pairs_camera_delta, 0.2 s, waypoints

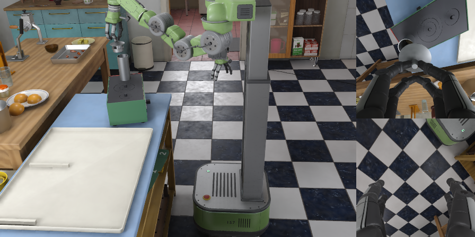R 302 -300 2608, 5 87 49, -77 35 -54, 126, tips 18 -74 147, 18 74 147, -18 74 147, -18 -74 147. L -342 -427 2006, -11 84 53, -36 47 -81, 9, tips 19 10 145, 18 -14 145, -18 -3 146, -18 6 146. Base. Camera 1756, -5 -87 -49

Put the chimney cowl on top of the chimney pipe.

R: position x=+0 y=+0 z=+0 rotation rx=-0.1 ry=+0.0 rz=+0.0 index index_x=+0 index_y=+0 index_z=+0 middle middle_x=+0 middle_y=+0 middle_z=+0 ring ring_x=+0 ring_y=+0 ring_z=+0 | L: position x=+14 y=-3 z=+27 rotation rx=+0.6 ry=+1.2 rz=+0.8 grip=-9 thumb thumb_x=+0 thumb_y=-23 thumb_z=-13 index index_x=+0 index_y=+35 index_z=-20 middle middle_x=+0 middle_y=+33 middle_z=-24 ring ring_x=+0 ring_y=-33 ring_z=-22 | base forward=+0 left=+0 turn_left=+0.0
